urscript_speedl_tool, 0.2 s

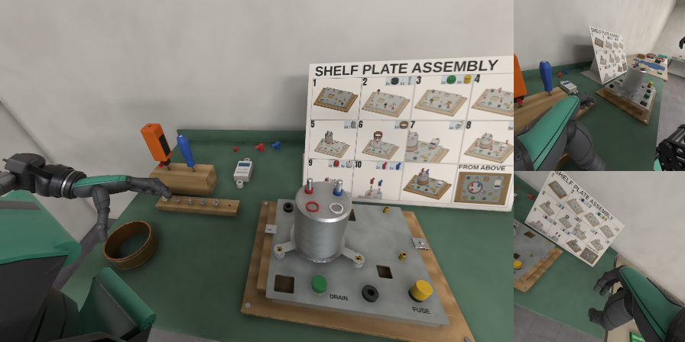R 482 157 29, 0 100 0, 25 0 97, 31, tips 15 24 124, 24 70 126, 6 70 125, -10 40 66, -22 39 59. L -283 354 296, 56 66 -49, -70 6 -71, 96, tips 15 26 115, 21 -119 115, 3 -120 117, -13 -121 113, -28 -114 95. Base. Head 34 33. Camera 489, -5 64 77, 100 8 0

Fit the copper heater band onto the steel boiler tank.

speedl(in_tool([0.000, 0.000, 0.000, 0.00, 0.00, 0.00]), a=5) # right
rq_move(172) # right
set_thumb([0.000, 0.000, 0.000]) # right
set_index([0.000, 0.000, 0.000]) # right
set_middle([0.000, 0.000, 0.000]) # right
set_ring([0.000, 0.000, 0.000]) # right
set_little([0.000, 0.000, 0.000]) # right
speedl(in_tool([-0.074, 0.052, -0.016, 0.51, 0.17, -0.43]), a=5) # left
rq_move(0) # left
set_thumb([0.000, 0.000, 0.000]) # left
set_index([0.000, 0.000, 0.000]) # left
set_middle([0.000, 0.000, 0.000]) # left
set_ring([0.000, 0.000, 0.000]) # left
set_little([0.000, 0.000, 0.000]) # left
set_base([0.000, 0.000, 0.00])
set_head([0.00, 0.00])
